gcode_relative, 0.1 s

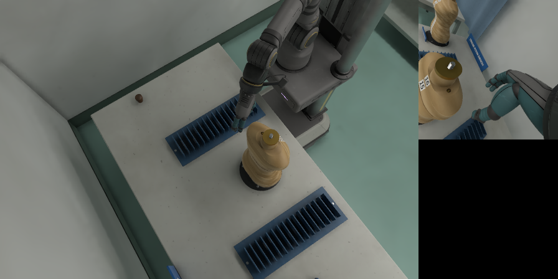R 448 203 385, 0 0 -100, 89 46 0, 56, tips 13 5 104, 18 74 105, 3 73 105. Base. Camera 714 523 1302, -15 -33 -93, -84 54 -6

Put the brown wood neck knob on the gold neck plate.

G91 G1 X9.3 Y-20.8 Z-7.7 A-0.3 B-0.1 C-2.5 S56.4
